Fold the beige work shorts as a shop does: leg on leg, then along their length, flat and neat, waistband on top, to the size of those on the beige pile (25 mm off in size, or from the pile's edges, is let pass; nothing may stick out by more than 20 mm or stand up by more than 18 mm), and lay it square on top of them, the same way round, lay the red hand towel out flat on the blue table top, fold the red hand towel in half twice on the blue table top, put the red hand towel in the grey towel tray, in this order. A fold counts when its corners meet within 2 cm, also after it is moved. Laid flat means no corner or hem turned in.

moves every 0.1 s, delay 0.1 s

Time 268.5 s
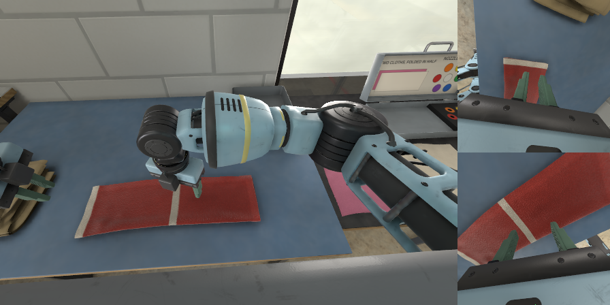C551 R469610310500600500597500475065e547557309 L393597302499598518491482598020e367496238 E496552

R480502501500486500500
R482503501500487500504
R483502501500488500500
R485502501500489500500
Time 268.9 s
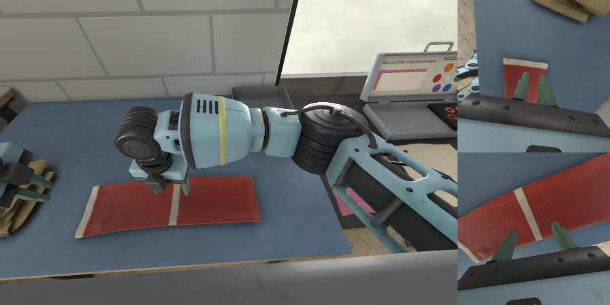C551 R461611311501600500600499495069e538556307 L393597302499598517491482598020e367496238 E496552

R486502501500491501500
R489502500501492501500
R493501500
hold
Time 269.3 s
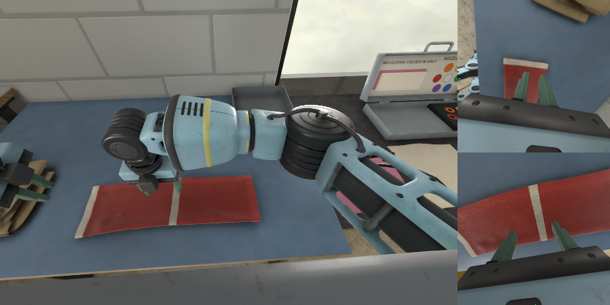C551 R455612311500600501600500509069e532556305 L393597302499598517491483598020e367496238 E496552

R500500500500500500500
hold
R501501500
R501506500
R501512500
R501517500
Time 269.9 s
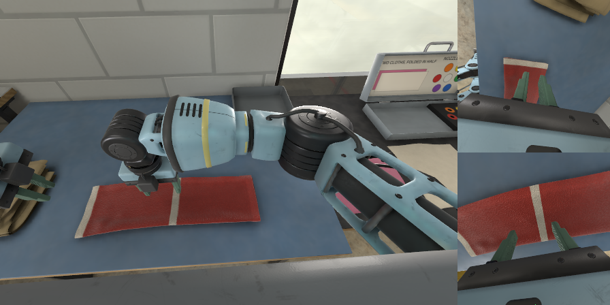C551 R455613311500600501600500509069e532557305 L393597302499598517491482598020e367496238 E496552

R502519500499500500500e501506499
R502520500
R502520500
R502518499
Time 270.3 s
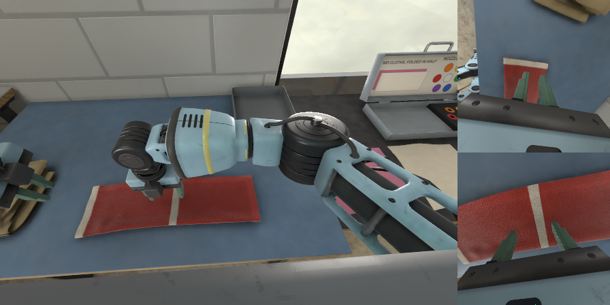C551 R456620311500600500600500509069e532560304 L393597302499598517491482598020e367496238 E496552

R502514500
R501508500
hold
hold
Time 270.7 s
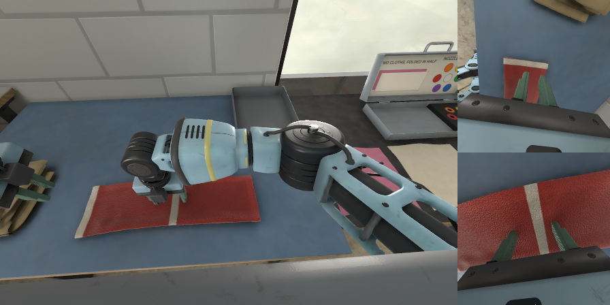C551 R456626311500600500600500509069e532563303 L393597302499598517491483598020e367496238 E496552

hold
R500501500
R500502500
R500504500
R500505500
